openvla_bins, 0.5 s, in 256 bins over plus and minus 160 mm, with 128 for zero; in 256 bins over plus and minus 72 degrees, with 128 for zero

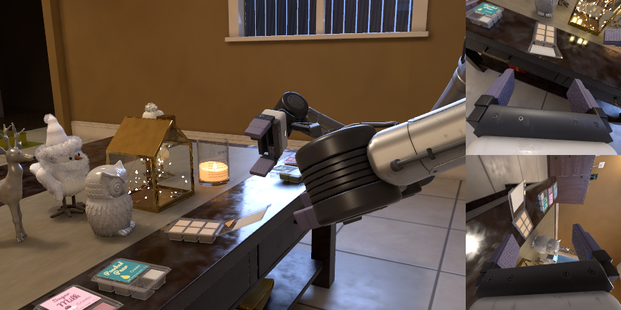R 53 -6 986, -48 57 -67, -13 -80 -59, 94. L 141 106 878, -87 36 33, 25 -24 94, 94. Base. Camera 873, -2 -97 -24

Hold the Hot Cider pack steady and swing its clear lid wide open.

done
